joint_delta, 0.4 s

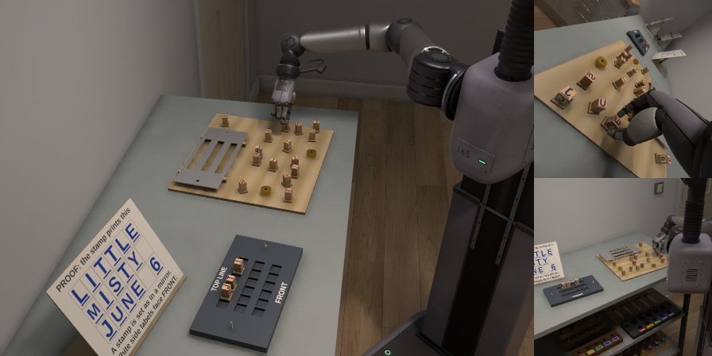R joints 97 135 75 85 -57 -75 -88, 136 -554 40, 0 0 -100, 86 51 0, 11, tips 12 23 104, 13 56 105, 6 36 62, -8 34 55. Torso joints 791. Base. Camera 1098 513 935, -51 -61 -61, -77 64 0

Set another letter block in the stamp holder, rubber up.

R502500495499500503497494t500504500i500496500m500500500r500500500
